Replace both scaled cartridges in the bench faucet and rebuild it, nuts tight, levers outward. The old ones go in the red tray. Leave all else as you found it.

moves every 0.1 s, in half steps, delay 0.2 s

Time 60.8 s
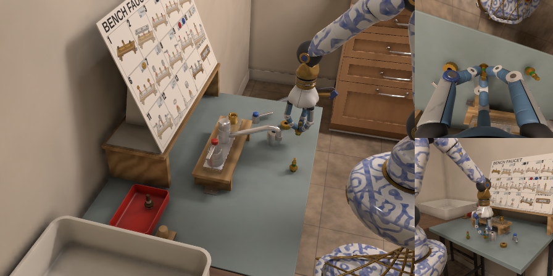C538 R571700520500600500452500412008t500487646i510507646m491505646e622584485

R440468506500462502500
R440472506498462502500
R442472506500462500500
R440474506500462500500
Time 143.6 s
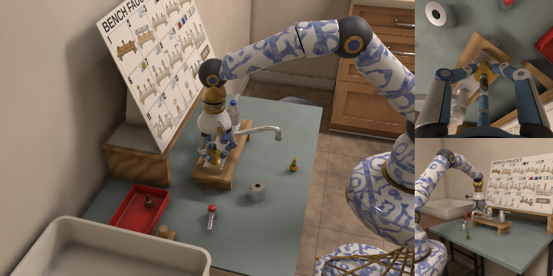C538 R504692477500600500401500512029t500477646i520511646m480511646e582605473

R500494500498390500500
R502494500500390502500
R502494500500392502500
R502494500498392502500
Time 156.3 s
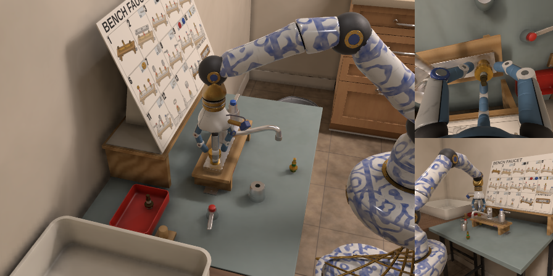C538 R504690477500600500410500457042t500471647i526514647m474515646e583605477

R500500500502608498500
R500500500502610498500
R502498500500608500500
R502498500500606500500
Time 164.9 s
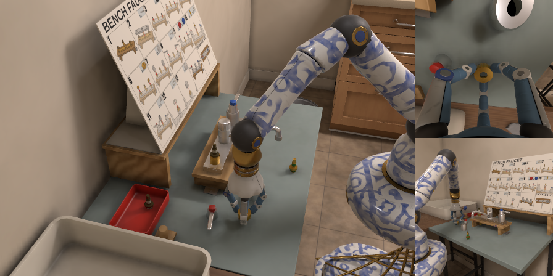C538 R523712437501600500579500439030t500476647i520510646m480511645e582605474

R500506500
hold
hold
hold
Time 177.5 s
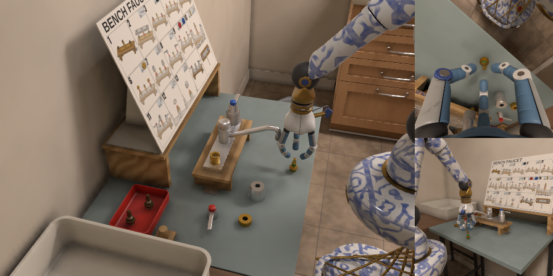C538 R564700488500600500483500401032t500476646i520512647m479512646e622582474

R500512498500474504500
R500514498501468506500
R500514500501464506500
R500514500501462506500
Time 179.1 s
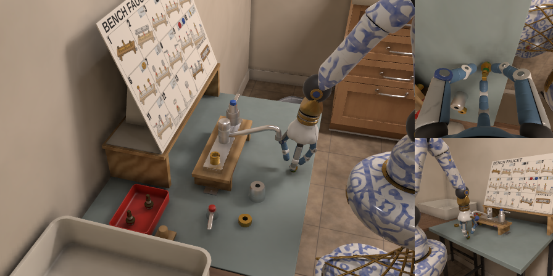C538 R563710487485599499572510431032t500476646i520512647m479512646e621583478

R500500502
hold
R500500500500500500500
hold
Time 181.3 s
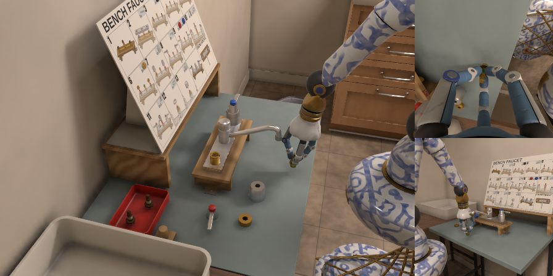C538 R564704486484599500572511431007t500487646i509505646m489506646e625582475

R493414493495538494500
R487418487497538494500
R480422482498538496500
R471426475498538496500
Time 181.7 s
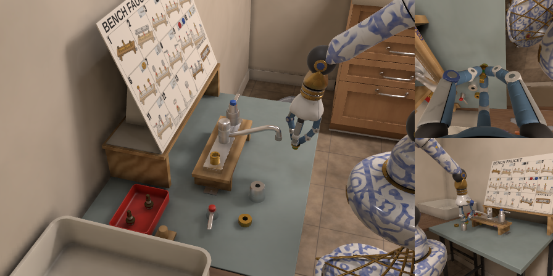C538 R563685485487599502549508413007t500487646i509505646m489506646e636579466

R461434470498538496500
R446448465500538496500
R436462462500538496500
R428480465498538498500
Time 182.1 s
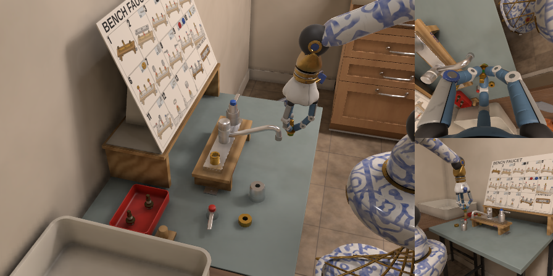C538 R556670480490599504523506403007t500487646i509505646m489506646e638579464

R422494470498538498500
R419508476500540498500
R418518482500540498500
R419526490500538500500m512492493
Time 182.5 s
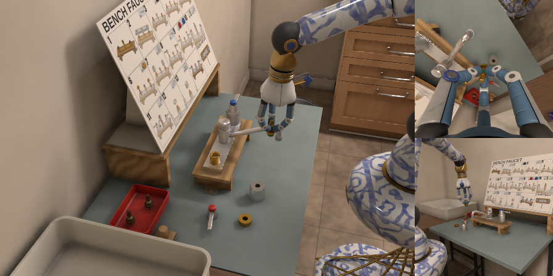C538 R540666473494600506494506400007t500487646i509505646m489506646e624581471

R419532498500538500500e414540523
R422536506502538502500e417546519
R425538512502538502500
R431536517502540502500
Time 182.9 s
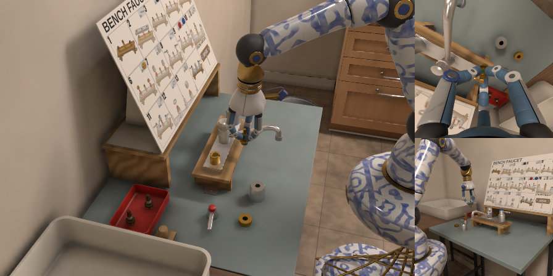C538 R522672471497600508466507406007t500487646i509505646m489506646e604589477

R436536521502540502500
R450530519502538502500
R465522516502536502500
R485510510502522502500t500508496i489493493m510493494
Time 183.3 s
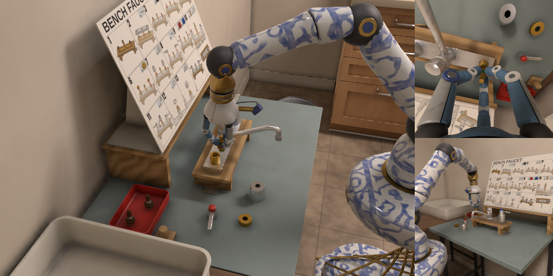C538 R508680475500599510440508421007t500487646i509505646m489506646e588600479

R494502505t500506497i491495495m508494495
hold
Rt500507497
hold
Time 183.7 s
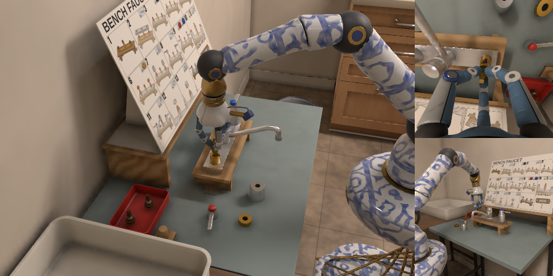C538 R504682477501599511430508430008t500487646i509505646m489506646e583604478

hold
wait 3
R500502498
R500504496
R500508498
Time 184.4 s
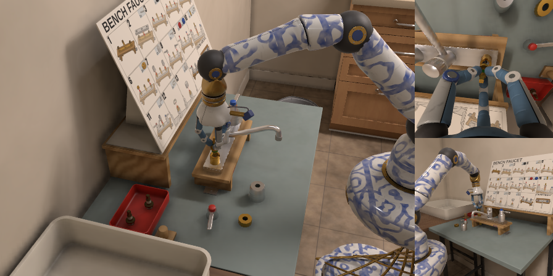C538 R504682477500599511430508429008t500487646i509505646m489506646e584604478

R500512500
R500516500
R500518500
R502516500
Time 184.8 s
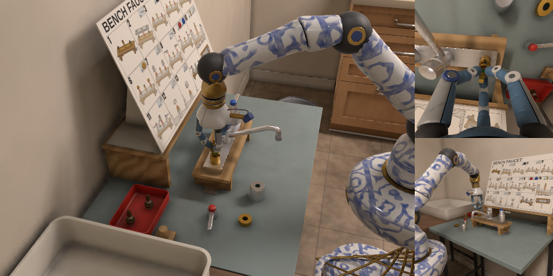C538 R504684476500599511430508429008t500487646i509505646m489506646e583605478

R502512500
R500506500i492494495m509495495
hold
hold
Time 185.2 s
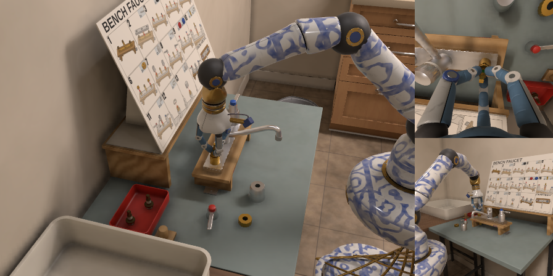C538 R504688476500599511430508429008t500487646i509505646m489506646e583605478

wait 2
R500502500t500504499i496497498m504497498
Rt500499500i499500500m501500500
Ri501501500m499501500
Rt500498500i502501500m499501500
Rt500498500m498501500
Rt500497500i503501500m497501500
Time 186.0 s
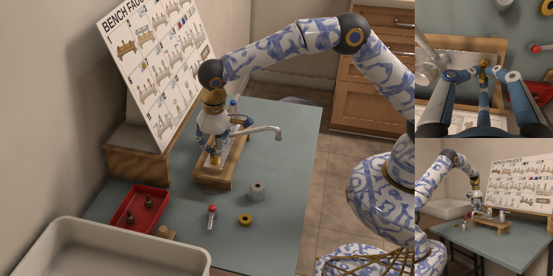C538 R504688476500599511430508429011t500485646i510506647m488507647e582605478

R500498500t500492500i509505500m493504500
R500494500t500487500i514508500m488507500
R500482500498494500500t500487500i514509500m488507500
R502474498498484498500i510506500
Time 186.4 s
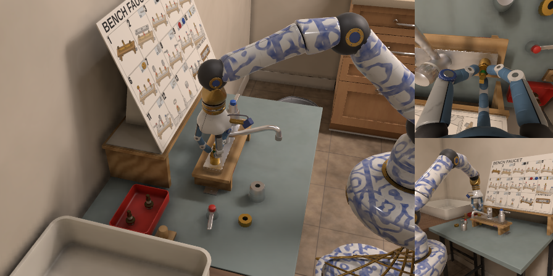C538 R504688476500599511430508429021t500480647i515508646m484509646e582605478

R507480489498474496500m495503500
R512492477498468496500
R518500464496466498500
R523504453496466498500
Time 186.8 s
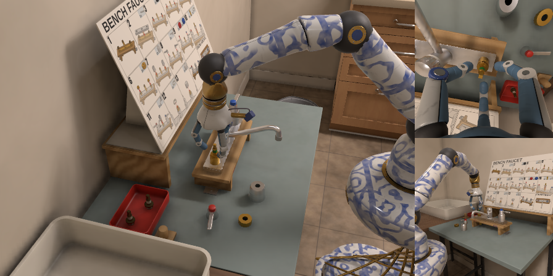C538 R505684474501600510441508420046t500469647i527515646m473515646e583605479

R527510447496466496500
R528514445498464496500
R528518445498464498500
R528520445496466498500
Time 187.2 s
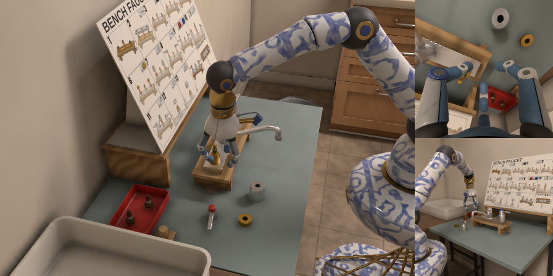C538 R510686464500600507464507407047t500469647i527516646m473516646e586602477

R527522447496466498500
R525524449496466498500
R525528451496466498500
R523534453496466498500
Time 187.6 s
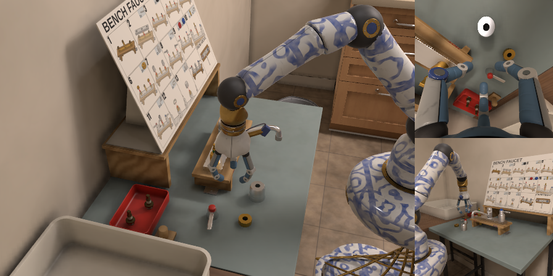C538 R516690452500600505490505401047t500469647i527516646m473516646e588600475

R521540456496466498500
R520542460496464498500
R517544468496464500500
R513544474496466500500
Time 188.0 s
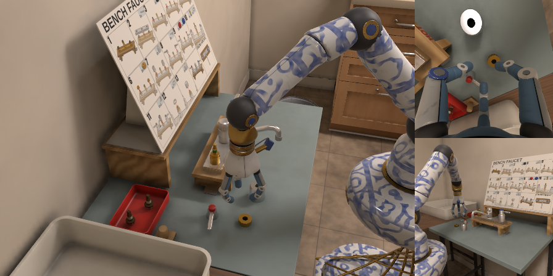C538 R521698442500600503516503401047t500469647i527516646m473516646e587601474

R508540485496472500500
R503534494496478500500
R502520498498486500500
hold
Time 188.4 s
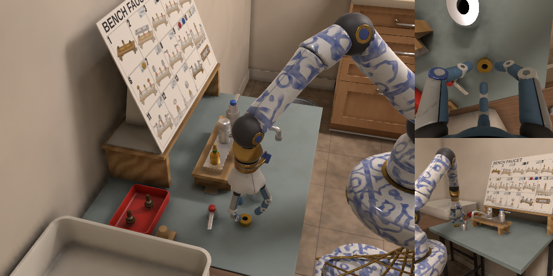C538 R523708437500600500539500408047t500469647i527516646m473516646e583604474

hold
hold
hold
R500512500
R500524498
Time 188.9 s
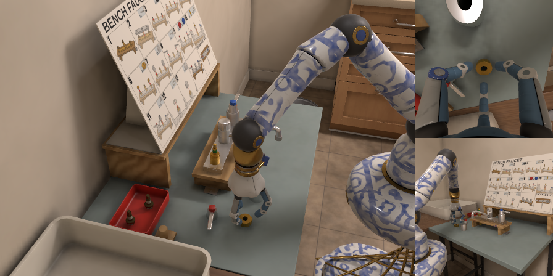C538 R523709437500600500543500410047t500469647i527516646m473516646e582605475

R500526498
R500520498
R500512500
hold
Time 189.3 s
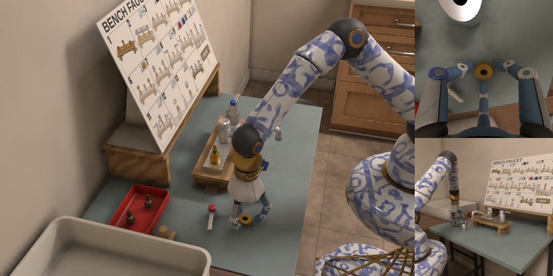C538 R523714436500600500543500410047t500469647i527516646m473516646e581607475

hold
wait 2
R500500502t500505500i496498500m504498500
R500502502
Rt500505500i496498500m504498500
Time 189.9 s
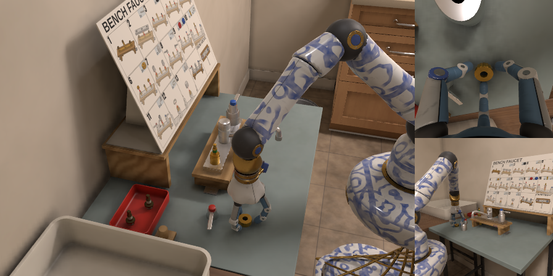C538 R523715436500600500543500410047t500469647i527516646m473516646e580608474

Rt500505500i496498500m504498500
Rt500505500i496498500m504498500
Rt500505500i496498500m504498500
Rt500499500i500499500m504498500
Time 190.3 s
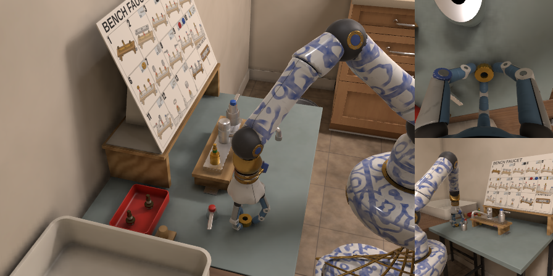C538 R523715437500600500543500410035t500475647i523513647m477513646e580608474

Rt500505498i493496497m507496497
Rt500511495i486491493m513492493
R500496500500498500500t500515494i483490492m515491492
R500482500500488500500t500511495i486493494m511493494
R498466504500476500500m511493495
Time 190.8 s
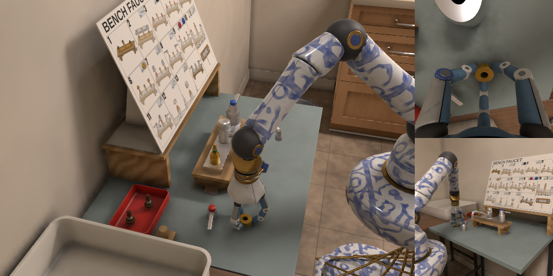C538 R523715437500600500543500410031t500477647i521512646m480512646e580608474

R493454515500468500500
R489448525500464500500t500510496i487492494
R484444538500462500500
R479442546500464502500t500512495i485490493m514492493
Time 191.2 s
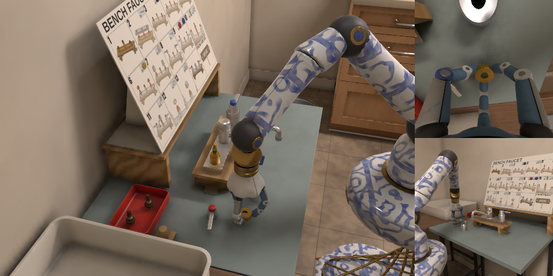C538 R522709438500600500556500417031t500478646i521513646m480512646e582606477

R475442549498464500500t500513494i483489491m516491492
R475444551500464500500t500515494i482488490m518490491
R473446553500464500500
R473448553500464500500
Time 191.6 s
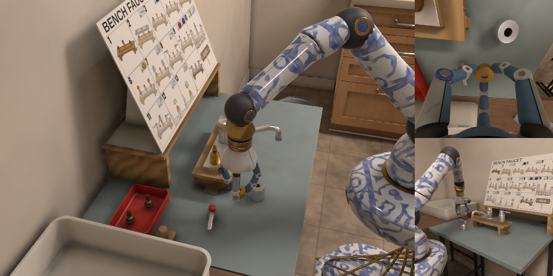C538 R518696447500600500577500436030t500478646i521512646m480512646e585604483

R474450555500464500500
R474452557500462502500
R472454559500462502500
R470458559500464500500
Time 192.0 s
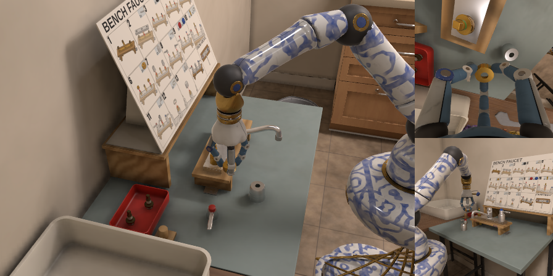C538 R513685459500600500591500459030t500478646i521512646m480512646e587604488

R474470555500464500500
R477484549500464502500
R483500534500464502500
R490512519500466500500
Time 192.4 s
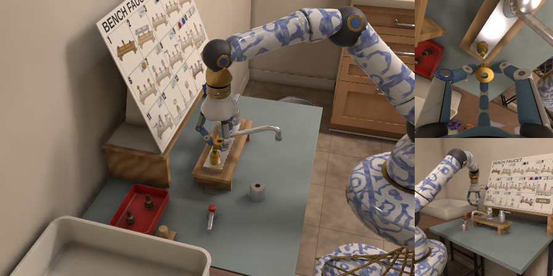C538 R507676472500600500599500486030t500478646i521512646m480512646e585608493

R497512506502480500500
hold
hold
R500500500i481490490m516489491
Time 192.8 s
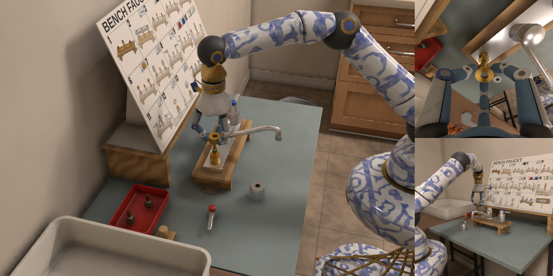C538 R504678477500600500600500508030t500478646i521512646m480512646e583611495

hold
hold
Rt500512495i485491493m514492493
Rt500510496i488492495m512494495
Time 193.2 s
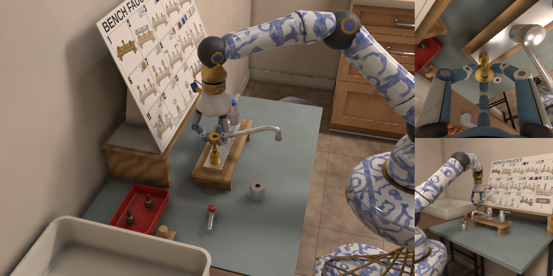C538 R504678477500600500600500508030t500478646i520512646m480511646e584611495

hold
hold
R500500500i487492494
R498504500
